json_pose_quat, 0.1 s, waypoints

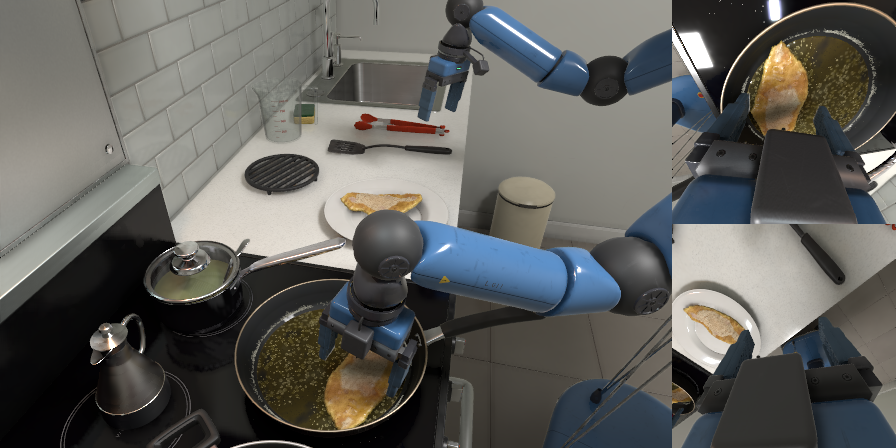R 696 -81 168, 14 3 -99, -25 -96 -6, 94. L 525 571 57, 14 1 -99, 99 5 14, 94. Camera 319 929 585, 45 -68 -58, -84 -54 -2
{"right": {"position": [0.696, -0.081, 0.168], "rotation": [0.023, -0.989, 0.130, -0.067], "gripper": 0.094}, "left": {"position": [0.525, 0.571, 0.057], "rotation": [0.049, 0.687, 0.724, 0.051], "gripper": 0.094}}

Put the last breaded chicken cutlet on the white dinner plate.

{"right": {"rotation": [0.025, -0.990, 0.127, -0.064]}, "left": {"position": [0.526, 0.570, 0.058], "rotation": [0.049, 0.687, 0.723, 0.053]}}
